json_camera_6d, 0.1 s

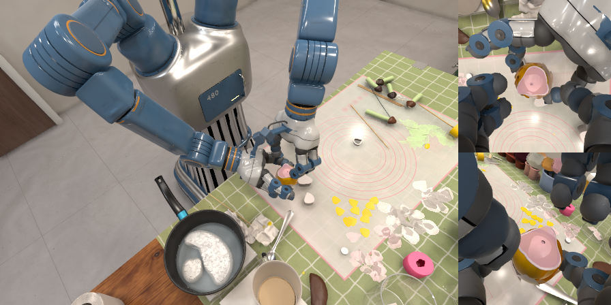R 135 52 638, 96 27 3, -15 62 -77, 66, tips 0 -33 115, 15 78 110, -16 32 118. L 133 13 599, -5 78 63, -57 -54 62, 50, tips 0 37 116, 15 -36 117, -15 -36 117. Camera 681, -15 -59 -80
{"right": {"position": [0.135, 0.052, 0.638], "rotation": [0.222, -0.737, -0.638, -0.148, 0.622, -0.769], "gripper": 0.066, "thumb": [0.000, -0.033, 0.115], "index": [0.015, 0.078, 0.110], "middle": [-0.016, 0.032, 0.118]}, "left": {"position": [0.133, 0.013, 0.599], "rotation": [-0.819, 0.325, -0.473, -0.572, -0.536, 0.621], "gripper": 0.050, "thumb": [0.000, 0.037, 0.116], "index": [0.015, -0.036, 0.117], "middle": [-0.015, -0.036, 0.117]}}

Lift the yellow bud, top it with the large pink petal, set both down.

{"right": {"position": [0.131, 0.056, 0.639], "rotation": [0.226, -0.732, -0.643, -0.164, 0.622, -0.766], "gripper": 0.051, "thumb": [0.000, -0.029, 0.114], "index": [0.015, 0.078, 0.110], "middle": [-0.014, 0.025, 0.116]}, "left": {"position": [0.135, -0.023, 0.595], "rotation": [-0.818, 0.325, -0.474, -0.572, -0.538, 0.619], "gripper": 0.050, "thumb": [0.000, 0.037, 0.116], "index": [0.015, -0.036, 0.118], "middle": [-0.015, -0.036, 0.117]}}
